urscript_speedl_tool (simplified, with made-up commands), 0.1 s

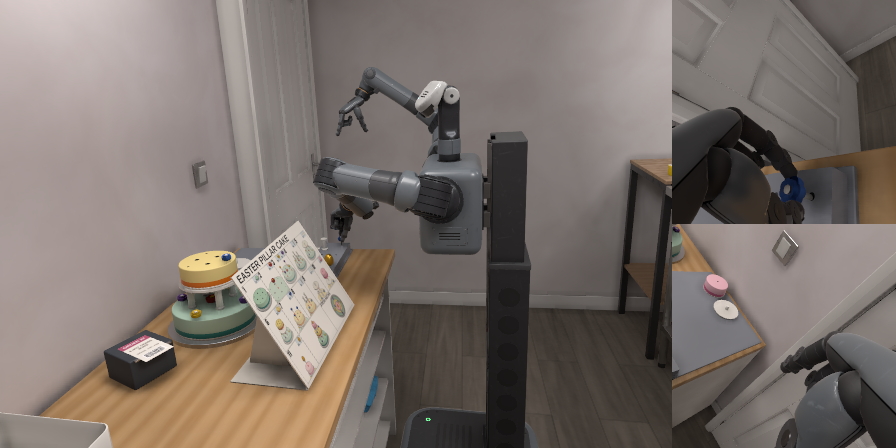R 43 237 2082, 1 100 0, -98 1 -18, 71, tips 17 -13 122, 29 104 124, 6 43 75, -13 40 66. L -27 600 1837, -21 98 -1, 36 7 -93, 9, tips 16 -29 123, 25 -64 125, 6 -45 64, -13 -42 57. Base. Camera 671, -2 29 96, 100 8 0

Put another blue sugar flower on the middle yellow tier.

right: speedl(in_tool([0.000, 0.000, 0.000, 0.00, 0.00, 0.00]), a=5)
right: rq_move(69)
right: set_thumb([0.000, 0.000, 0.000])
right: set_index([0.000, 0.000, 0.000])
right: set_middle([0.000, 0.000, 0.000])
right: set_ring([0.000, 0.000, 0.000])
left: speedl(in_tool([-0.115, 0.030, -0.144, 0.00, 0.00, 0.00]), a=5)
left: rq_move(255)
left: set_thumb([0.000, 0.000, 0.000])
left: set_index([0.000, 0.000, 0.000])
left: set_middle([0.000, 0.000, 0.000])
left: set_ring([0.000, 0.000, 0.000])
set_base([0.000, 0.000, 0.00])
